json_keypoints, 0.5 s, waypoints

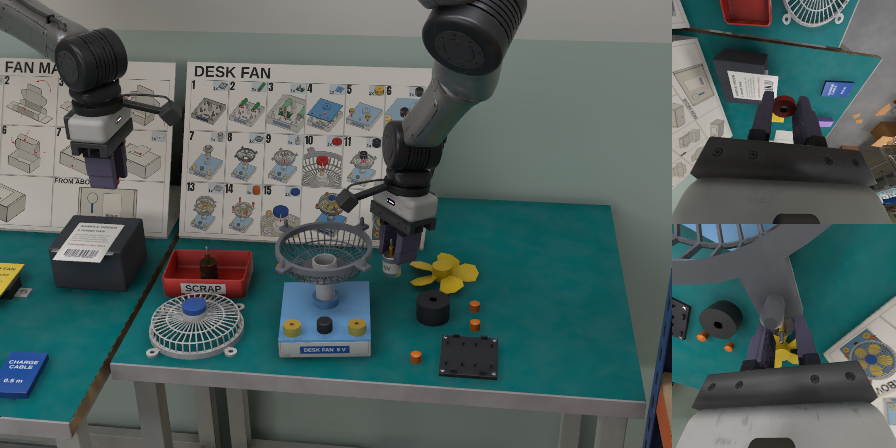R 305 -118 69, -14 0 -99, 0 100 0, 27. L -57 94 231, 0 0 -100, -74 -67 0, 26. Base. Camera -536 -1152 873, 50 71 -49, 81 -59 -3
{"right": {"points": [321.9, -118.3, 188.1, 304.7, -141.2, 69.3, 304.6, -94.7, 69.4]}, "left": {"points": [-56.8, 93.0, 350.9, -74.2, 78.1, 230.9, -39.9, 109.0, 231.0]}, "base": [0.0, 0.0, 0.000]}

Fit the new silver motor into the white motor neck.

{"right": {"points": [300.7, -119.4, 310.0, 283.0, -129.6, 191.2, 283.0, -108.1, 191.3]}, "left": {"points": [-57.0, 92.8, 351.0, -64.9, 86.5, 230.9, -49.8, 100.2, 231.0]}, "base": [-0.1, 0.1, 0.000]}
